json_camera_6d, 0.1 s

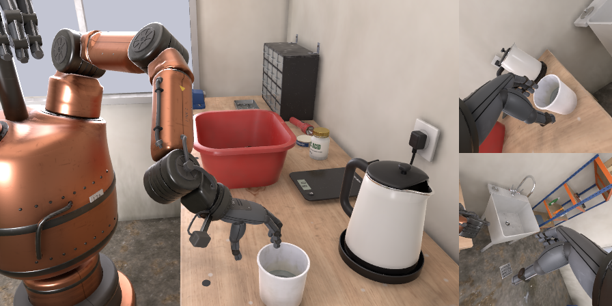R -236 -124 394, 1 90 43, 61 33 -72, 81, tips 13 -10 103, 18 89 104, 3 90 105, -11 90 102. L 51 173 633, 19 86 47, -94 29 -15, 60, tips 13 -2 105, 18 -75 106, 3 -75 105, -11 -75 102. Camera 563, -1 -90 -43
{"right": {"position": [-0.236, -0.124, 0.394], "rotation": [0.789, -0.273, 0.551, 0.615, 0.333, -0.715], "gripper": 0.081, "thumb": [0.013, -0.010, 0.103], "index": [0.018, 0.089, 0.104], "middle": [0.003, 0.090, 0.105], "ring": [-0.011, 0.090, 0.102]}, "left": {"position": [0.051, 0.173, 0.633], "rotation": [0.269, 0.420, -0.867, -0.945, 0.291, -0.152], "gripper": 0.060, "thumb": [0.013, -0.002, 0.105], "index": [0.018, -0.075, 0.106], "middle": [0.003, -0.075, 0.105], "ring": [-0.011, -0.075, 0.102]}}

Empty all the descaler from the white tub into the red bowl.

{"right": {"position": [-0.236, -0.124, 0.394], "rotation": [0.789, -0.273, 0.551, 0.615, 0.333, -0.715], "gripper": 0.081, "thumb": [0.013, -0.010, 0.103], "index": [0.018, 0.089, 0.104], "middle": [0.003, 0.090, 0.105], "ring": [-0.011, 0.090, 0.102]}, "left": {"position": [0.054, 0.200, 0.646], "rotation": [0.269, 0.419, -0.867, -0.944, 0.292, -0.152], "gripper": 0.041, "thumb": [0.013, -0.013, 0.105], "index": [0.018, -0.065, 0.106], "middle": [0.003, -0.066, 0.105], "ring": [-0.011, -0.066, 0.102]}}
